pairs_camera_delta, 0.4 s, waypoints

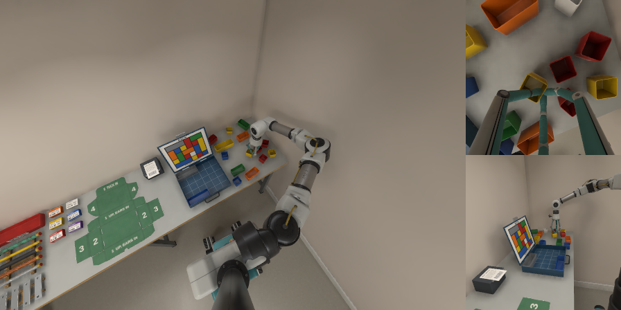R 151 -15 1237, 0 49 87, 89 40 -23, 0, tips 0 -8 198, 4 3 199, -4 3 199. Base. Head -25 60. Camera 1976, 0 -49 -87

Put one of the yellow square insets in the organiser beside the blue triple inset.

position x=-46 y=+11 z=-75 rotation rx=+0.0 ry=-5.1 rz=-8.7 grip=+14 thumb thumb_x=+0 thumb_y=+15 thumb_z=-5 index index_x=-18 index_y=-12 index_z=-9 middle middle_x=+19 middle_y=-11 middle_z=-9 | base forward=+0 left=+0 turn_left=+0.0
